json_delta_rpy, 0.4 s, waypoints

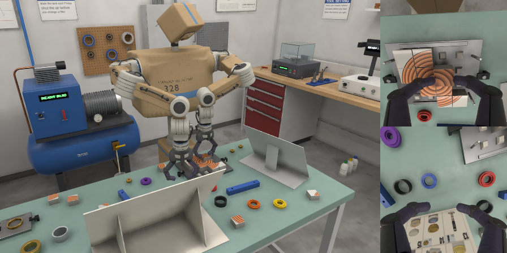R 455 -193 97, 0 0 -100, 31 95 0, 47, tips 0 -32 130, 0 31 131. L 281 19 53, 0 0 -100, -1 100 0, 31, tips 0 25 130, 0 -23 131. Base. Camera 1251 -569 728, -81 42 -41, 47 88 -1

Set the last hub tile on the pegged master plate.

{"right": {"thumb": {"thumb_x": 0.0, "thumb_y": 0.2, "thumb_z": -0.1}, "index": {"index_x": 0.0, "index_y": 0.1, "index_z": -0.1}}, "left": {"position": {"x": 1.9, "y": -2.3, "z": -14.3}, "rotation": {"roll": 0.0, "pitch": -0.1, "yaw": 0.0}, "grip": 0.13, "thumb": {"thumb_x": 0.0, "thumb_y": -7.5, "thumb_z": -3.1}, "index": {"index_x": 0.0, "index_y": 11.1, "index_z": -4.8}}, "base": {"forward": 0.0, "left": 0.1, "turn_left": 0.0}}
